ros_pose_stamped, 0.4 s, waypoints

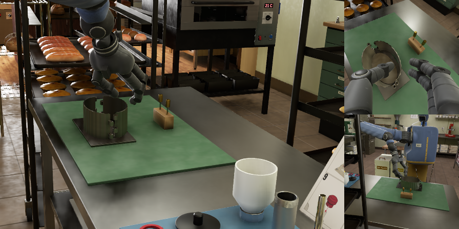R 745 -240 135, 47 39 -79, 65 -76 1, 36, tips 0 -30 177, 15 28 178, -15 28 178. Camera 149 -1361 495, 53 79 -31, 84 -55 4
pose: {position: {x: 0.7452, y: -0.2400, z: 0.1347}, orientation: {x: -0.885, y: -0.333, z: -0.307, w: 0.107}}
gripper: {position: 0.0359}
thumb: {thumb_x: 0.0000, thumb_y: -0.0301, thumb_z: 0.1766}
index: {index_x: 0.0152, index_y: 0.0283, index_z: 0.1783}
middle: {middle_x: -0.0152, middle_y: 0.0282, middle_z: 0.1780}

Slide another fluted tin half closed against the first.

pose: {position: {x: 0.7462, y: -0.2391, z: 0.1055}, orientation: {x: -0.883, y: -0.336, z: -0.309, w: 0.109}}
gripper: {position: 0.0231}
thumb: {thumb_x: 0.0000, thumb_y: -0.0232, thumb_z: 0.1766}
index: {index_x: 0.0152, index_y: 0.0203, index_z: 0.1783}
middle: {middle_x: -0.0152, middle_y: 0.0218, middle_z: 0.1780}
